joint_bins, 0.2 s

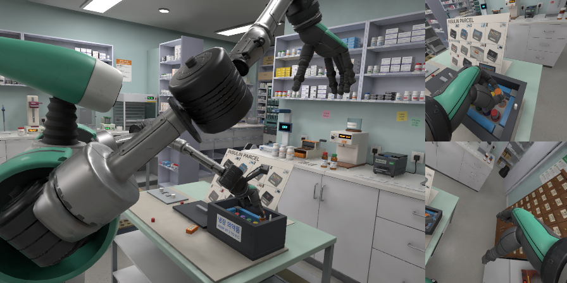R joints 135 16 -81 44 -95 99 -152, 568 -135 556, 0 0 -100, 100 0 0, 96, tips 15 -12 123, 21 106 124, 4 106 125, -13 107 122, -28 104 102. L joints 107 32 -115 95 47 -78 143, 632 156 135, 47 -16 -87, -48 -87 -10, 5, tips 16 -33 124, 16 -62 125, 7 -45 63, -10 -43 56, -22 -42 51. Torso joints 283. Base. Camera 96 -665 523, 38 91 -15, 93 -38 4

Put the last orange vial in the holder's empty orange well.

128 128 128 128 128 128 128 255 128 128 128 128 128 128 128 128 128 128 128 128 128 128 128 121 128 126 128 119 130 136 0 128 128 128 128 128 128 128 128 128 128 128 128 128 128 128 128 128 128 128
